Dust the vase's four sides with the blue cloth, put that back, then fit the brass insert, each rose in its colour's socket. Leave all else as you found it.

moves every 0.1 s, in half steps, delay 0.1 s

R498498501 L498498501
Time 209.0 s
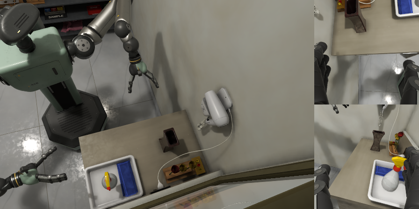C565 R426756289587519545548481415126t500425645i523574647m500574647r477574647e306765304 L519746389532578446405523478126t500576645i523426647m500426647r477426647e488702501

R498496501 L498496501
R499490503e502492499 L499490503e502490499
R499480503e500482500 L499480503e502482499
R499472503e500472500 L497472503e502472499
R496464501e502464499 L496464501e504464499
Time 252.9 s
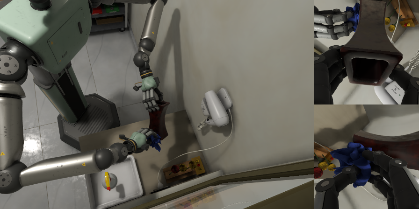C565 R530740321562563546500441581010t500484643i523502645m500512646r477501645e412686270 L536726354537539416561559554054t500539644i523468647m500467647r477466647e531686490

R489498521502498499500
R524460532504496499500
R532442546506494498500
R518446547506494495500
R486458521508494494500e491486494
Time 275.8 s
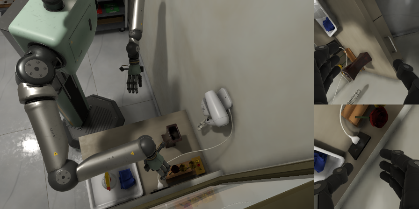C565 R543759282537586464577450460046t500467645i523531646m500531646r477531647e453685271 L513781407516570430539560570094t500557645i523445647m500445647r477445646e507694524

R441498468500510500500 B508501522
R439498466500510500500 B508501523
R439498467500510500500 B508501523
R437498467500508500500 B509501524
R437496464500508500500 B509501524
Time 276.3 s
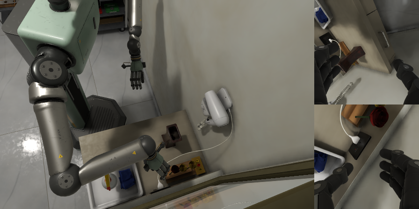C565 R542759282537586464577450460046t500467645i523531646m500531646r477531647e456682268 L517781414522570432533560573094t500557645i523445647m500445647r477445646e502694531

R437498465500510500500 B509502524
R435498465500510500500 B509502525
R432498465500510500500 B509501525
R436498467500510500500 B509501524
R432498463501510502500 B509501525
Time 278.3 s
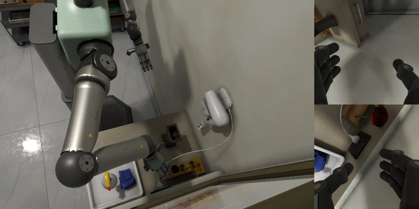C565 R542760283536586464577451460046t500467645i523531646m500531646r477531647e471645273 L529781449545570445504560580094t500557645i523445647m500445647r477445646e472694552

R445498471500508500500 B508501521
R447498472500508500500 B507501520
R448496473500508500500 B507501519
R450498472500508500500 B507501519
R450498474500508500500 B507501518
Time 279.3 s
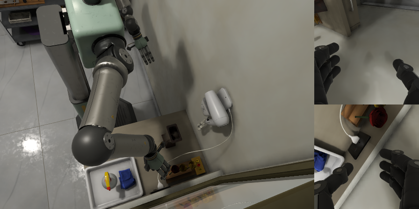C565 R542760283536586464577451460046t500467645i523531646m500531646r477531647e482631284 L530781463552570451493560579094t500557645i523445647m500445647r477445646e459694557

R464498482500504500500e477492506 B505501513
R468498484500504500500 B504500512
R470498484500504500500 B504500511
R472498484500504500500 B504500510
R474500487500504500500 B503501509
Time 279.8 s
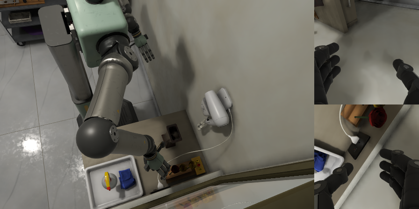C565 R543759283536586464577451460046t500467645i523531646m500531646r477531647e485628289 L530781468554570454489560579094t500557645i523445647m500445647r477445646e454694559

R478498489 B503501508
R480496489498502500500 B503501507
R481498492500502500500 B502500506
R485500494500502500500 B501500505
R489498493500502500500 B501500504
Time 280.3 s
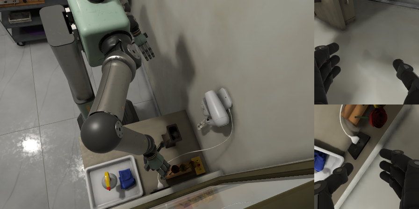C565 R542759283536586464577451460046t500467645i523531646m500531646r477531647e487626291 L530781471556570455487560579094t500557645i523445647m500445647r477445646e452694560

R493498496
R494498499 B501500501
R494498499
hold
hold
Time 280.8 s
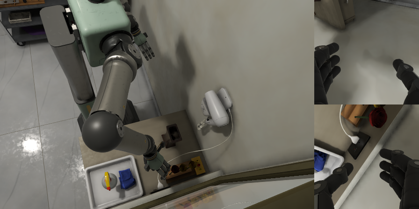C565 R542759283536586464577451460046t500467645i523531646m500531646r477531647e488626292 L530781471556570456487560579094t500557645i523445647m500445647r477445646e451694560

hold
E496500
E478501
E448502
E414504
E385505
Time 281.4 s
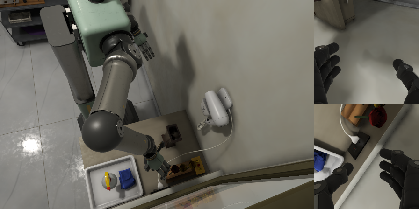C565 R542759283536586464577451460046t500467645i523531646m500531646r477531647e488626292 L530781471556570456487560579094t500557645i523445647m500445647r477445646e451694560

E368506
E366506
E379505
E405504
E441502
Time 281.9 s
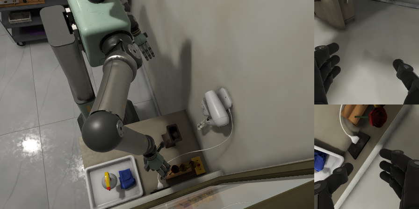C565 R542759283536586464577451460046t500467645i523531646m500531646r477531647e488626292 L530781471556570456487560579094t500557645i523445647m500445647r477445646e451694560

hold
hold
hold
hold
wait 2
R517496501507500505500
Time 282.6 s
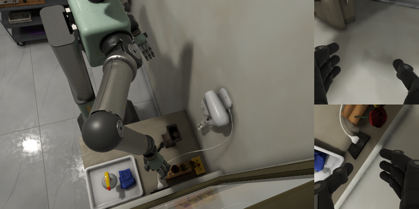C565 R542759283536586464577451460046t500467645i523531646m500531646r477531647e488626292 L530781471556570456487560579094t500557645i523445647m500445647r477445646e451694560

R537494500513502512500
R560494499520502520500
R572494499526504525500
R578490499528504526500
R578490499528504526500
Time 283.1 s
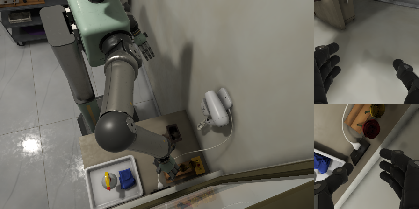C565 R554759283524594477582468453046t500467645i523531646m500531646r477531647e497626292 L530781471556570456487560579094t500557645i523445647m500445647r477445646e451694560

R577492500528504526500
R576492506526506525500
R577494513517508517500
R579496519509510508500
R582498525503512503500
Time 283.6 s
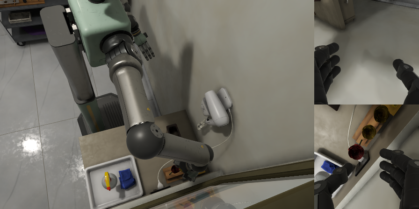C565 R578757285501600499583499444046t500467645i523531646m500531646r477531647e519640290 L530781471556570456487560579094t500557645i523445647m500445647r477445646e451694560

R582500528500510500500
R582512525500500500500
R577526519499490498500
R565542518499478498500
R548548517500470500500
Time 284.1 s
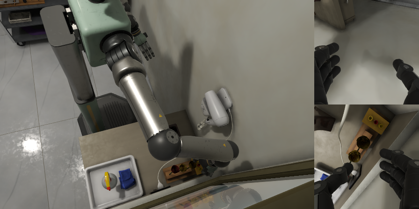C565 R600761291500600501583500444046t500467645i523531646m500531646r477531647e534660293 L530781471556570456487560579094t500557645i523445647m500445647r477445646e451694560

R531542515500472500500
R518528511499478498500
R505514506499488498500
R500502503499496498500
R496498501
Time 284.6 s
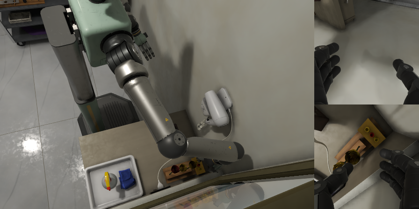C565 R607770294500600501592501461046t500467645i523531646m500531646r477531647e539669296 L530781471556570456487560579094t500557645i523445647m500445647r477445646e451694560

hold
hold
R506512508500492500500
R515528514500482500500
R518542521500478500500
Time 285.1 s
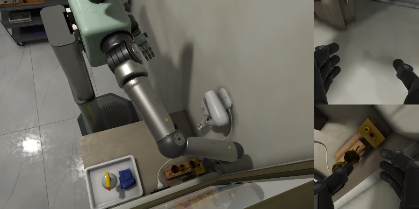C565 R608771294500600500593500464046t500467645i523531646m500531646r477531647e540670296 L530781471556570456487560579094t500557645i523445647m500445647r477445646e451694560

R518548521500476500500
R513554518500480500500
R506554513499486498500
R502550509
R501546502499502498500
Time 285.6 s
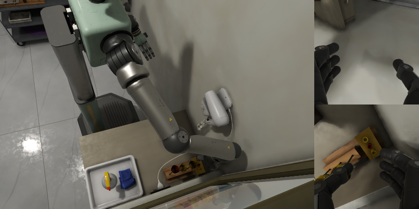C565 R612785299499600500598501482046t500467645i523531646m500531646r477531647e546682302 L530781471556570456487560579094t500557645i523445647m500445647r477445646e451694560

R500544500500506500500
R501544502500506500500
R503542503
R501542504
R501538504500490497500
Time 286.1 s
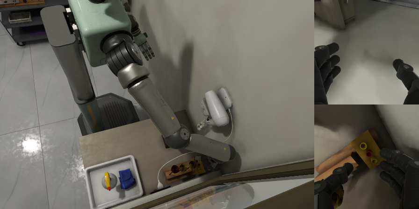C565 R613798300499600500598501479046t500467645i523531646m500531646r477531647e549690308 L530781471556570456487560579094t500557645i523445647m500445647r477445646e451694560

R500536503502478499500
R499532498500470500500
R500528500499466498500
R499522498499466498500
R496518495500466500500
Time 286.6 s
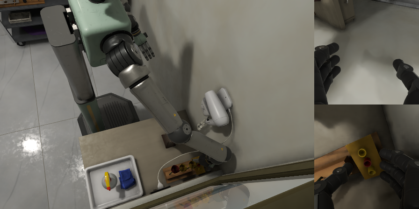C565 R614808300500600500600500499046t500467645i523531646m500531646r477531647e553696315 L530781471556570456487560579094t500557645i523445647m500445647r477445646e451694560

R497514497500472500500
R497508500500480500500
R496502501500490500500
R497498500
hold
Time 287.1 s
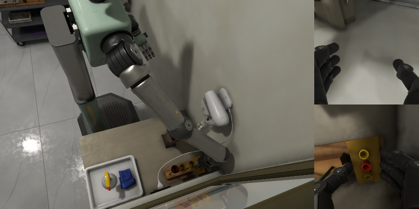C565 R614812299500600500598500522046t500467645i523531646m500531646r477531647e555699319 L530781471556570456487560579094t500557645i523445647m500445647r477445646e451694560

hold
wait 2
R495498504
R497498505
hold
hold
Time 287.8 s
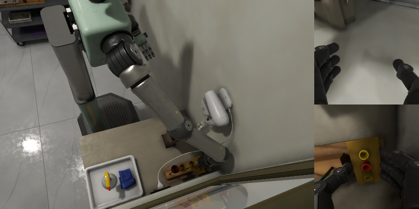C565 R614812299500600500598500521046t500467645i523531646m500531646r477531647e555699319 L530781471556570456487560579094t500557645i523445647m500445647r477445646e451694560

hold
R496502501500492497500
R496508498500486497500
R496510498500488497500
R497508500500492497500
R496506501
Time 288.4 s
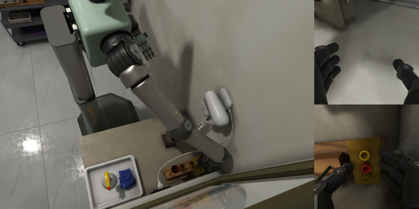C565 R614814299501600500596499528046t500467645i523531646m500531646r477531647e555700319 L530781471556570456487560579094t500557645i523445647m500445647r477445646e451694560

R497504503
R497502503
hold
hold
R497500500t500503500i500497500m500497500r500497500
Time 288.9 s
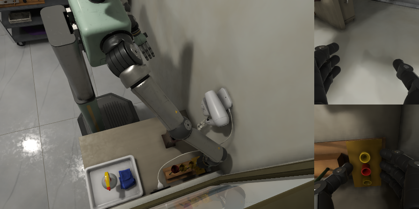C565 R614815299502600501595498530046t500467645i523531646m500531646r477531646e555701320 L530781471556570456487560579094t500557645i523445647m500445647r477445646e451694560

R497502500t500504500i500495500m500495500r500495500
hold
Rt500505500i500495500m500495500r500495500
Ri500495500m500495500r500495500
Rt500505500i500495500m500495500r500495500
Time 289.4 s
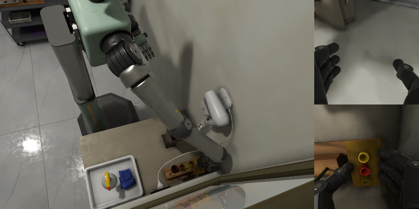C565 R615815299502600501595498530040t500469645i523527647m500527647r477527647e555701320 L530781472556570456487560579094t500557645i523445647m500445647r477445646e451694560

Ri500495500m500495500r500495500
Rt500500501i500495500m500495500r500495500
Rt500504499i500498499m500498499r500498499
Rt500513497i500494498m500494498r500495498
Rt500521493i500491497m500491497r500491497
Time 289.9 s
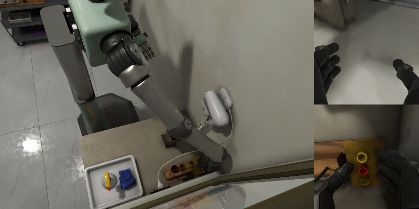C565 R614815299502600500595498530038t500469645i523524647m500524647r477524647e555701320 L530781471556570456487560579094t500557645i523445647m500445647r477445646e451694560

Rt500523493i500489497m500489497r500489497
hold
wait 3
R496502501
R496500501
hold
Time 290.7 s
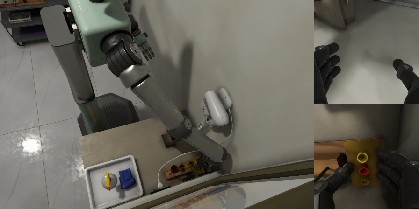C565 R614815299502600501595498530038t500469645i523524647m500524647r477525647e555701320 L530781471556570456487560579094t500557645i523445647m500445647r477445646e451694560

R496498501
R496494501500502500500
R496490501500504500500
R496482501500508500500
R497476503500512500500
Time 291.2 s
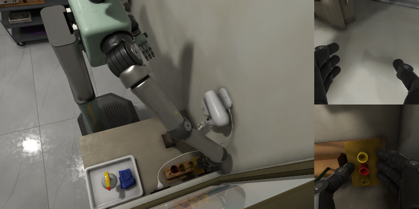C565 R614814299502600501596498529038t500470645i523525647m500525647r477525647e554700319 L530781471556570456487560579094t500557645i523445647m500445647r477445646e451694560

hold
R497490503
hold
hold
R497490503500510500500
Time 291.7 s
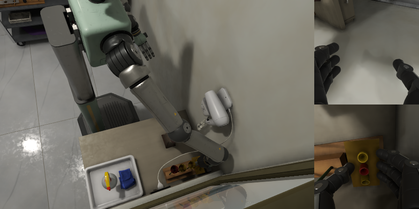C565 R614812299502600501597498524038t500470645i523525647m500525647r477525647e553698316 L530781471556570456487560579094t500557645i523445647m500445647r477445646e451694560

R497484505500520500500
R497480505498528501500
R500476506500532503500
R499472508500536503500e502484496
R498466507498536501500
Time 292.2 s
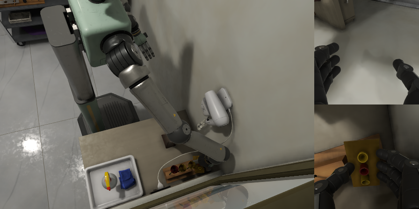C565 R614809300500600500600500504038t500470645i523525647m500525647r477525647e553697315 L530781471556570456487560579094t500557645i523445647m500445647r477445646e451694560

R494460502500532500500
R492456499500526500500
R493452498
R493450498
R494448500500498500500
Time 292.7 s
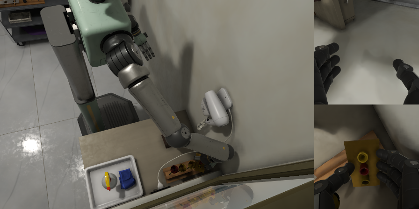C565 R614799300500600500598500479038t500470645i523525647m500525647r477525647e550690308 L530781471556570456487560579094t500557645i523445647m500445647r477445646e451694560

R494448502500494500500
R493448501
R492444499
R489438493500506500500
R488432486500516500500
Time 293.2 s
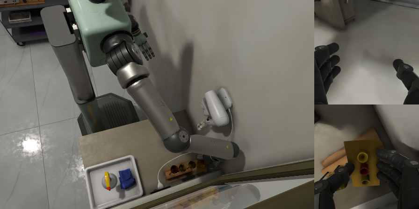C565 R612785300500600500598500481038t500470645i523525647m500525647r477525647e546682302 L530781471556570456487560579094t500557645i523445647m500445647r477445646e451694560

R483432483500526500500
R479434481500532500500
R474438482500536500500
R469440485500536500500
R459446485500532500500
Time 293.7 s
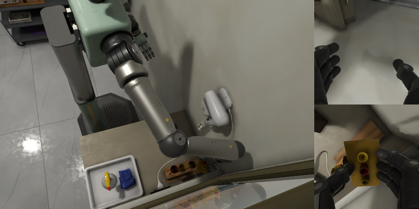C565 R608769295500600500591500458038t500470645i523525647m500525647r477525647e540669296 L530781471556570456487560579094t500557645i523445647m500445647r477445646e451694560

R447452487500526500500
R435460495500518500500
R425470504
R416480519500496500500e447432490
R412490533500486500500
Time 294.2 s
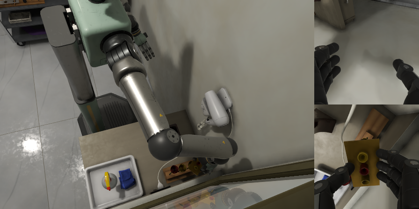C565 R594758293500600500580500440038t500470645i523525647m500525647r477525647e528649291 L530781471556570456487560579094t500557645i523445647m500445647r477445646e451694560

R424498541500478500500
R443502541501470502500
R457506545501466502500
R464508547500464500500
R465510548500462500500
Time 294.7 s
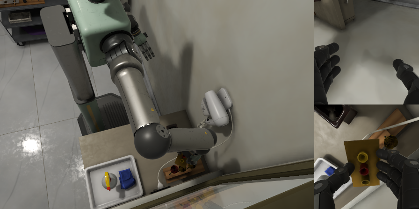C565 R575759304500600500593500463038t500470645i523525647m500525647r477525647e519638290 L530781471556570456487560579094t500557645i523445647m500445647r477445646e451694560

R466510550501462502500
R469510556501464502500
R471510559500464500500
R471512562502462499500
R471514567502462499500
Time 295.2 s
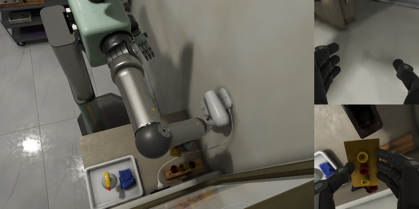C565 R567762319500600500600500497038t500470645i523525647m500525647r477525647e521639291 L530781471556570456487560579094t500557645i523445647m500445647r477445646e451694560

R472514569502464499500
R476512565502466499500
R481510555502472499500
R486506539502480499500
R490502519502488499500
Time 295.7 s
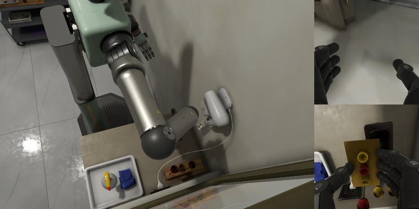C565 R562766334501600501597498525038t500470645i523525647m500525647r477525647e525644291 L530781471556570456487560579094t500557645i523445647m500445647r477445646e451694560

R495498507
hold
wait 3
R497498500
hold
R497498500
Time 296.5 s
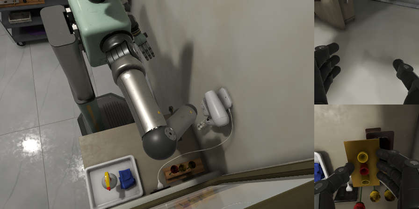C565 R561767336502600502595498531038t500470645i523525647m500525647r477525647e525645291 L530781471556570456487560579094t500557645i523445647m500445647r477445646e451694560

hold
hold
R515500508
R533504514497500500500
R541506517
R539508514497498500500
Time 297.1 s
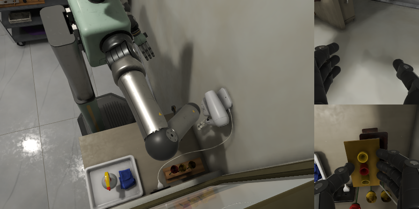C565 R566768338502600501595498531038t500470645i523525647m500525647r477525647e528649291 L530781471556570456487560579094t500557645i523445647m500445647r477445646e451694560

R525514510
R508522503499500498500
R498524501
R496522501
R496522501
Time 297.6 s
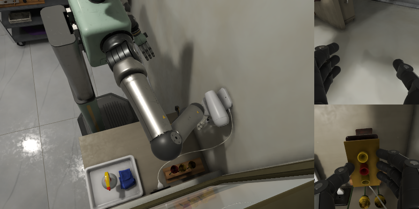C565 R571774340502600500595498531038t500470645i523525647m500525647r477525647e533658292 L530781471556570456487560579094t500557645i523445647m500445647r477445646e451694560

R498520501
R498518501
R497516500
R497510500
hold
